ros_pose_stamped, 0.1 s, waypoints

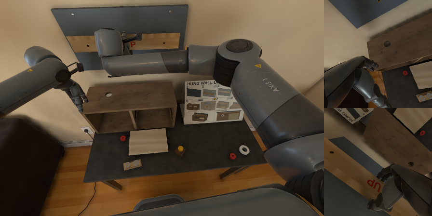R 740 55 521, 100 -6 5, 5 0 -100, 65, tips 18 7 124, 27 88 125, 6 88 125, -16 88 121. L 552 280 356, -45 -13 -88, -84 -27 47, 96, tips 17 13 122, 29 -106 123, 6 -107 125, -18 -107 121. Base. Head -9 52. Camera 125 -11 810, 61 -9 -78, -15 -99 0
right_pose: {position: {x: 0.7398, y: 0.0548, z: 0.5209}, orientation: {x: -0.474, y: 0.502, z: -0.527, w: 0.496}}
right_gripper: {position: 0.0648}
right_thumb: {thumb_x: 0.0177, thumb_y: 0.0068, thumb_z: 0.1238}
right_index: {index_x: 0.0273, index_y: 0.0878, index_z: 0.1248}
right_middle: {middle_x: 0.0056, middle_y: 0.0883, middle_z: 0.1246}
right_ring: {ring_x: -0.0163, ring_y: 0.0881, ring_z: 0.1211}
left_pose: {position: {x: 0.5520, y: 0.2800, z: 0.3558}, orientation: {x: 0.784, y: -0.573, z: -0.146, w: 0.192}}
left_gripper: {position: 0.0960}
left_thumb: {thumb_x: 0.0169, thumb_y: 0.0127, thumb_z: 0.1220}
left_index: {index_x: 0.0291, index_y: -0.1060, index_z: 0.1235}
left_middle: {middle_x: 0.0056, middle_y: -0.1069, middle_z: 0.1246}
left_ring: {ring_x: -0.0180, ring_y: -0.1070, ring_z: 0.1210}
base: {forward: 0.0000, left: 0.0000, turn_left: 0.000}
head: {pan: -0.153, tilt: 0.902}

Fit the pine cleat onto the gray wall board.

right_pose: {position: {x: 0.7431, y: 0.0545, z: 0.5222}, orientation: {x: -0.472, y: 0.503, z: -0.529, w: 0.494}}
right_gripper: {position: 0.0508}
right_thumb: {thumb_x: 0.0208, thumb_y: 0.0417, thumb_z: 0.1178}
right_index: {index_x: 0.0252, index_y: 0.0650, index_z: 0.1227}
right_middle: {middle_x: 0.0056, middle_y: 0.0777, middle_z: 0.1228}
right_ring: {ring_x: -0.0159, ring_y: 0.0843, ring_z: 0.1210}
left_pose: {position: {x: 0.5512, y: 0.2803, z: 0.3557}, orientation: {x: 0.782, y: -0.575, z: -0.144, w: 0.190}}
